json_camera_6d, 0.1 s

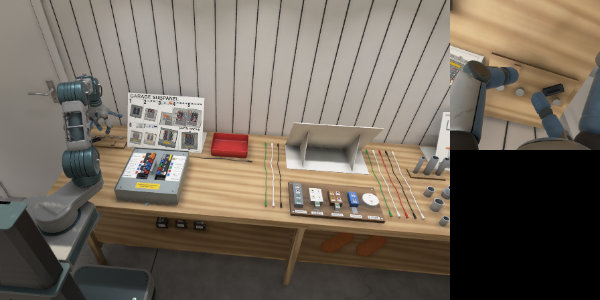R -639 -107 1656, -1 75 66, -85 -36 39, 32, tips 0 -25 158, 124 0 138, 0 26 158, -125 0 138. Base. Camera 1939, 1 -76 -65
{"arm": {"position": [-0.639, -0.107, 1.656], "rotation": [-0.527, 0.556, -0.643, -0.850, -0.357, 0.388], "gripper": 0.032, "thumb": [0.000, -0.025, 0.158], "index": [0.124, 0.000, 0.138], "middle": [0.000, 0.026, 0.158], "ring": [-0.125, 0.000, 0.138]}, "base": [0.000, 0.000, 0.000]}

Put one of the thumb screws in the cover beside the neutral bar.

{"arm": {"position": [-0.667, -0.137, 1.691], "rotation": [-0.654, 0.493, -0.573, -0.756, -0.436, 0.488], "gripper": 0.031, "thumb": [0.000, -0.025, 0.157], "index": [0.124, 0.000, 0.138], "middle": [0.000, 0.026, 0.158], "ring": [-0.124, 0.000, 0.138]}, "base": [0.000, 0.000, 0.000]}
